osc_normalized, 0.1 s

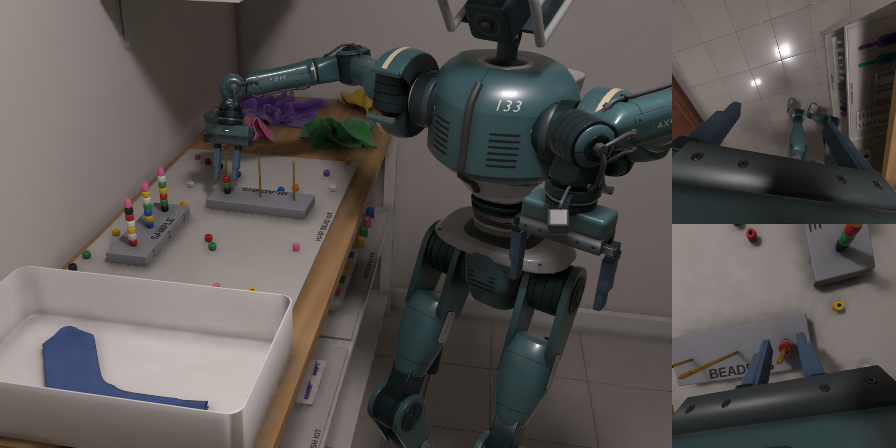R 173 -632 88, 34 17 -93, 47 -88 1, 33. L 428 311 277, 0 0 -100, 0 -100 0, 110. Base. Camera 1280 626 805, -69 -57 -46, -64 77 1

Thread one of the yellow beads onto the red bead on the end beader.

[0.000, 0.000, 0.000, 0.000, 0.000, 0.000, 0.40, 0.000, 0.000, 0.000, 0.000, 0.000, 0.000, -1.00, 0.000, 0.000, 0.000]
